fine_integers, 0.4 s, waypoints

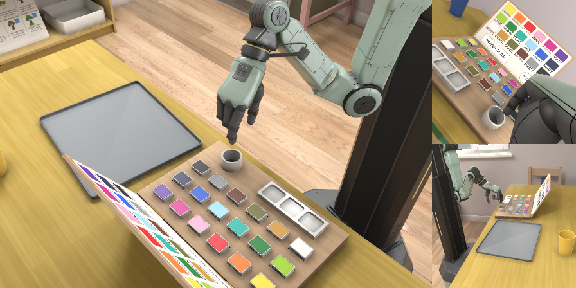R 452 -47 970, 1 0 -100, 89 46 1, 43, tips 19 14 148, 19 99 150, 8 53 89, -14 49 79. Base. Camera 865 564 1607, -36 -64 -68, -87 49 0
45217,-4669,97011,16312,26731,82,4277,1914,1371,14840,1938,9852,15007,822,5264,8950,-1371,4860,7934,0,0,0

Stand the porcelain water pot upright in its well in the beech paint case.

44459,-4916,96910,15977,27037,42,4323,1929,1332,14842,1941,9880,15008,823,5265,8961,-1370,4802,7871,-1,-1,0
